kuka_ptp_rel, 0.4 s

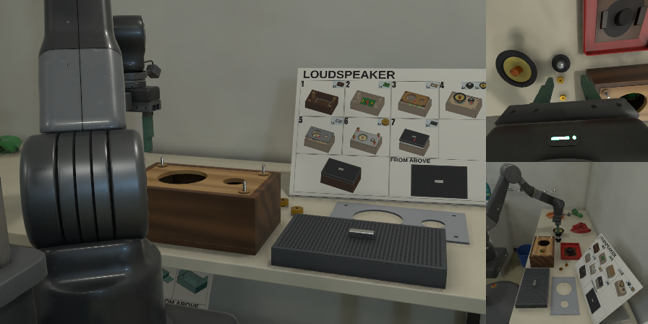R joints -32 44 72 0 64 33, 572 247 127, 0 0 -100, -1 -100 0, 54. Torso joints 411. Base. Camera -392 -328 381, 91 32 -26, 32 -95 -1

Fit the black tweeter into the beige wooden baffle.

PTP_REL {A1 -0.90, A2 4.82, A3 -0.96, A4 -0.01, A5 -3.89, A6 0.90}
